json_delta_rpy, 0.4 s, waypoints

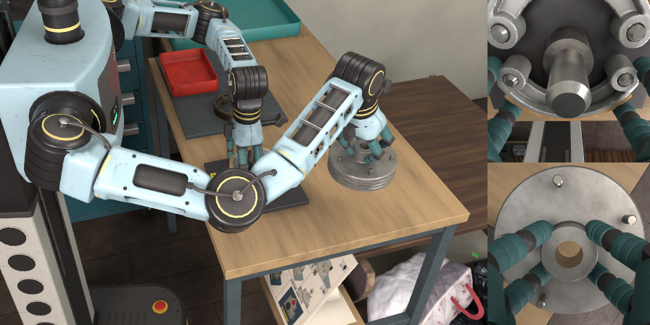R 615 -59 206, 26 26 -93, 71 -71 0, 23, tips 19 -19 130, 19 20 130, -19 20 130, -19 -20 130. L 382 56 73, -3 -1 -100, 22 -98 1, 96, tips 20 55 131, 19 -57 131, -19 -47 132, -19 45 133. Base. Camera 297 -893 887, 7 76 -65, 100 -7 2

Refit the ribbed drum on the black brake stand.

{"right": {"position": {"x": -0.7, "y": -0.3, "z": 2.4}, "rotation": {"roll": 0.0, "pitch": -0.1, "yaw": 0.0}, "grip": 0.07, "thumb": {"thumb_x": -0.8, "thumb_y": 26.2, "thumb_z": -13.0}, "index": {"index_x": 3.0, "index_y": -42.0, "index_z": -29.0}, "middle": {"middle_x": 3.0, "middle_y": -38.9, "middle_z": -24.0}, "ring": {"ring_x": 3.0, "ring_y": 37.1, "ring_z": -21.2}}, "left": {"position": {"x": -0.4, "y": -0.3, "z": 29.2}, "grip": 1.00, "thumb": {"thumb_x": -0.9, "thumb_y": 12.4, "thumb_z": 0.0}, "index": {"index_x": 0.0, "index_y": -9.2, "index_z": 0.0}, "middle": {"middle_x": 0.0, "middle_y": -20.4, "middle_z": -1.5}, "ring": {"ring_x": 0.0, "ring_y": 22.6, "ring_z": -1.5}}}
